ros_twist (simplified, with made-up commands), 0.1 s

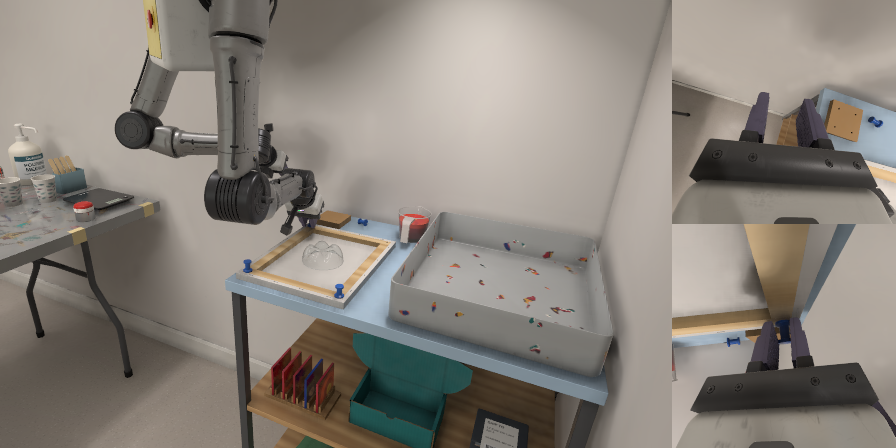R 285 33 42, 38 43 -82, -74 67 1, 17. L 242 187 154, 53 58 -61, 74 -67 0, 36. Base. Camera -182 -1059 518, 42 83 -38, 90 -44 3

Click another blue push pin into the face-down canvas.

right_twist: {linear: {x: -0.003, y: -0.004, z: -0.025}, angular: {x: 0.00, y: 0.00, z: 0.00}}
right_gripper: {position: 0.000}
left_twist: {linear: {x: 0.000, y: 0.000, z: 0.000}, angular: {x: 0.00, y: 0.00, z: 0.00}}
left_gripper: {position: 0.036}
cmd_vel: {linear: {x: 0.000, y: 0.000}, angular: {z: 0.00}}
